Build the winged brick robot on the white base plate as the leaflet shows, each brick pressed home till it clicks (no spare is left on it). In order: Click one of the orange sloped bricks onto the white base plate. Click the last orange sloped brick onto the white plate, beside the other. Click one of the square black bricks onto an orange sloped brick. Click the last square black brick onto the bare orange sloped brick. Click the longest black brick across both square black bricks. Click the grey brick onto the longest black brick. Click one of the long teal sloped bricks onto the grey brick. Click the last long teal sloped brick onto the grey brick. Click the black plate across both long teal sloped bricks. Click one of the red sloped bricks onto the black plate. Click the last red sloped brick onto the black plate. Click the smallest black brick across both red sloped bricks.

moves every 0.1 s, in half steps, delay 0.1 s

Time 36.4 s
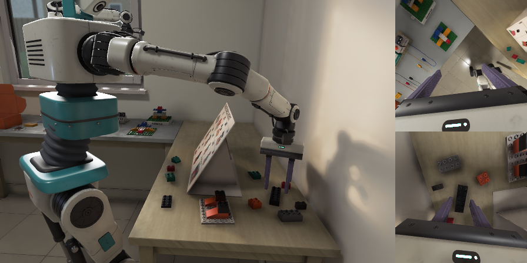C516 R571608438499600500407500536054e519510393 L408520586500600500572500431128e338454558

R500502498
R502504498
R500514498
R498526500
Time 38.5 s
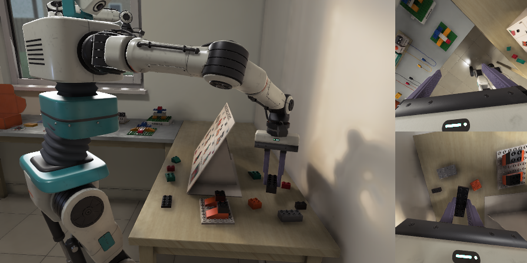C516 R561597431501600500404501528031e514504378 L408520586500600500572500431128e338454558

R411454449500478502500
R405466452500478502500
R400482459498478502500
R396498463498478502500e444496441
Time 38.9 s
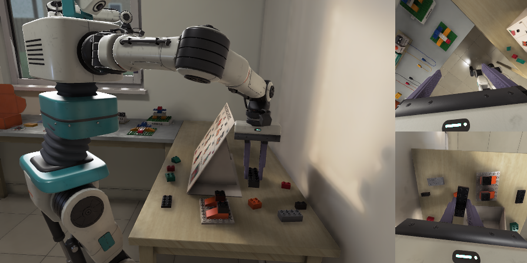C516 R541589421501600500401501511031e501501361 L408520586500600500572500431128e338454558

R402520473500478502500e452498454
R413540481500480502500e466496470
R444550489500486502500e491496491
R473552493500492502500e506500503
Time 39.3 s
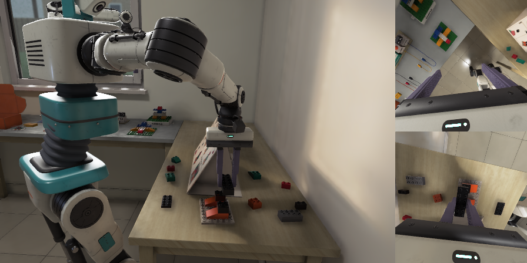C516 R523597416501600500400501497031e493500354 L408520586500600500572500431128e338454558

R492534499e509504507
hold
hold
hold
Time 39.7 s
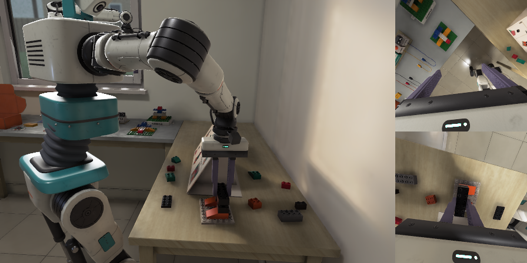C516 R522601416500600500400500495031e494501355 L408520586500600500572500431128e338454558

hold
R500504500
R500508500
R500512500
R500516500
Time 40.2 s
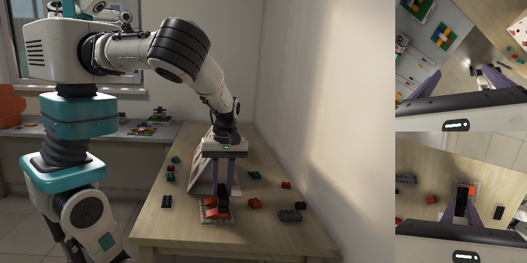C516 R522602416500600500400500496031e495501355 L408520586500600500572500431128e338454558

R500520500
R500530500
R500528500500500502500
hold
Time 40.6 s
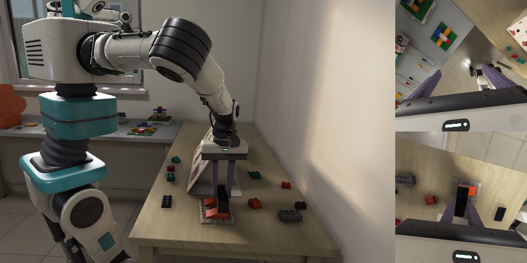C516 R522603416501600500400501496031e495501356 L407520586500600500572500431128e338454558

hold
hold
R500514500
R500504500500500500510
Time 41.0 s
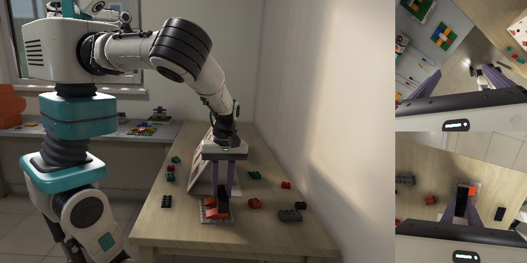C516 R522603416500600500400500496031e495501356 L407520586500600500572500431128e338454558

R500502500500500500509
hold
hold
R500500500
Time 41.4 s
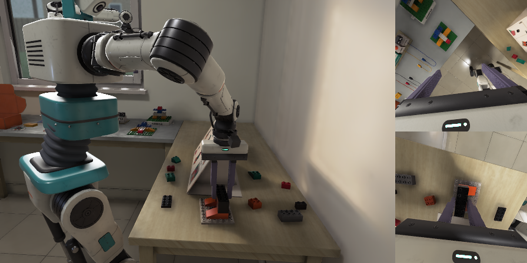C516 R522603416500600500400500495040e495501356 L408520586500600500572500431128e338454558

hold
R500496500
R502478500500498500500
R506460499500490500514
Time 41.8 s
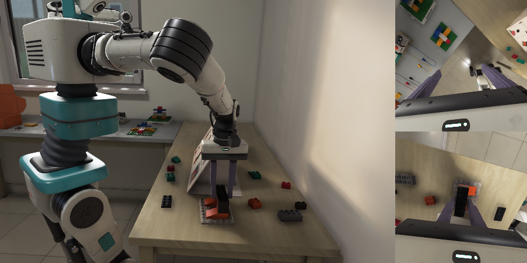C516 R522601416500600500400500495040e494500355 L408520586500600500572500431128e338454558

R528450496500464500500
R552450493500438500500
R573462490498426502500
R585478489498424500500
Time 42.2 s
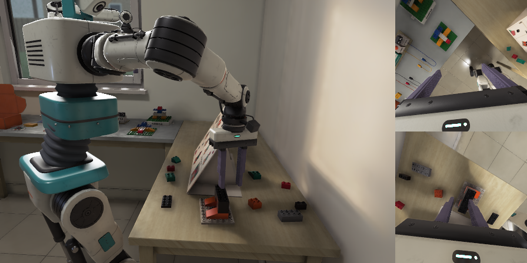C516 R532591415500600500410500457054e494500355 L408520586500600500572500431128e338454558

R589490488500422500500
R589496488500422500500
R591500488500422500500
R591504488500420498500
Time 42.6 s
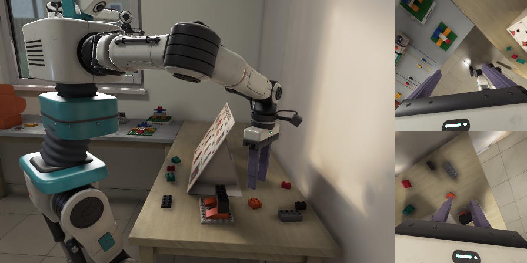C516 R552590412499600500448500414054e502501362 L408520586500600500572500431128e338454558

R591510486500420498500
R587514489500424498500
R571526491500440498500e534508544
R551534491499460496500e527506537
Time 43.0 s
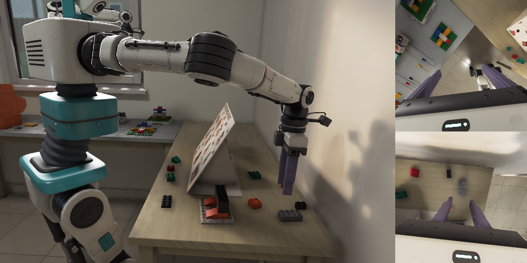C516 R570593410499600500499500400054e510504372 L408520586500600500572500431128e338454558

R528524494499480496500e515502520
hold
hold
R500500500
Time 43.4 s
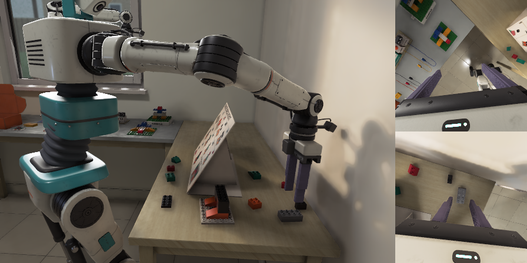C516 R573596409500600500508500400054e511504374 L408520586500600500572500431128e338454558

R500504500
R500518500
R500534500
R500544500
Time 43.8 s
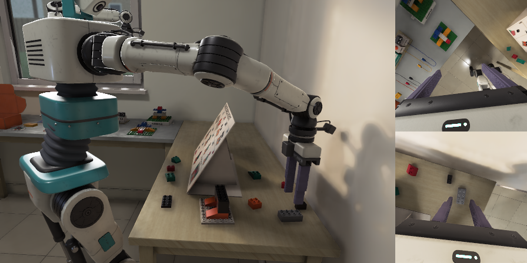C516 R573600409500600500508500400054e512505376 L408520586500600500572500431128e338454558

R498546500
R500546498
R500546500
R500538500
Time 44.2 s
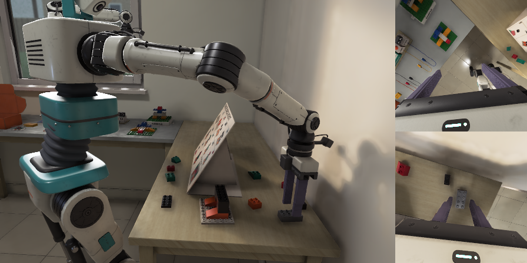C516 R573610409500600500508500400054e514508379 L408520586500600500572500431128e338454558

R500528502500500500460
R500514500500500500460
R500506500500498500460
R500502500500500500460
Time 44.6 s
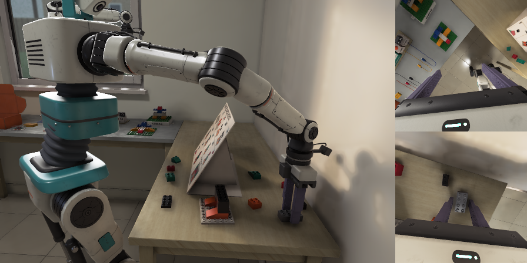C516 R573614409500600500509500400031e515509381 L408520586500600500572500431128e338454558

R500500500500500500469
hold
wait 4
R496478501500510500500
R490454501500524500500
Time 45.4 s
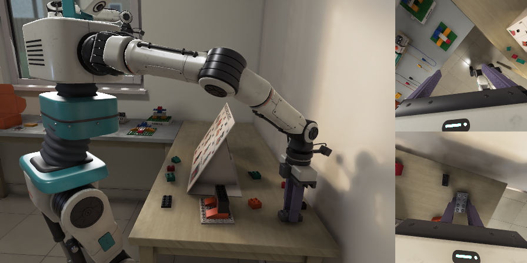C516 R573614409500600500508500400031e514509380 L408520586500600500572500431128e338454558

R466442504500546500500
R441444508500564502500
R425452510500574502500
R417462511500578502500
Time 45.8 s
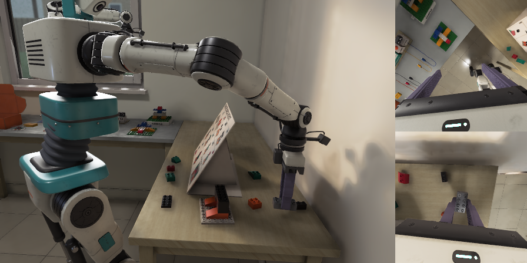C516 R564602411501600500470500405031e507503368 L408520586500600500572500431128e338454558

R413468511500578502500
R409474512500578502500
R407478512500578502500
R409482514502578502500e463496465
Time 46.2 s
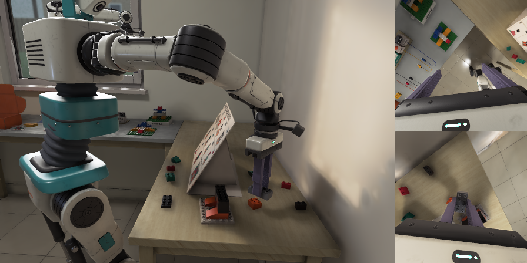C516 R545595413501600499422500437031e499500359 L408520586500600500572500431128e338454558

R411486514502578502500e466500468
R415494511500572502500e473498475
R433510509500552502500e486498486
R454524506500530502500
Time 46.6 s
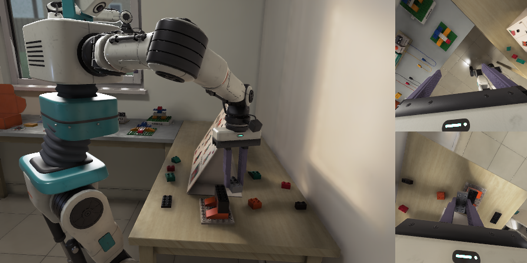C516 R526593416501600500401501486031e492500353 L408520586500600500572500431128e338454558

R478520505500514502500
hold
R500500500
hold
